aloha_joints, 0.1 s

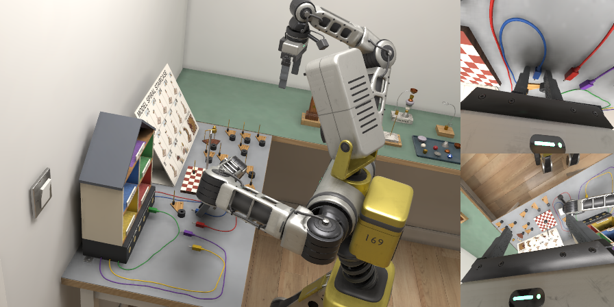R joints -6 142 44 88 -34 112 -146, 313 -255 474, 0 0 -100, 0 100 0, 110. L joints 91 -7 -113 79 69 -72 106, 472 -76 16, 41 9 -91, -20 98 0, 29. Torso joints 365. Base. Camera -43 1219 1142, 27 -80 -54, -91 -39 12
[1.585, -0.118, -1.977, 1.387, 1.211, -1.264, 1.848, 0.26, -0.108, 2.486, 0.761, 1.533, -0.586, 1.948, -2.542, 1.00, 0.365, 0.000, 0.000, 0.000]

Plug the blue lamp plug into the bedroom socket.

[1.586, -0.116, -1.979, 1.396, 1.201, -1.263, 1.860, 0.00, -0.108, 2.486, 0.761, 1.533, -0.586, 1.948, -2.542, 1.00, 0.365, 0.000, 0.000, 0.000]
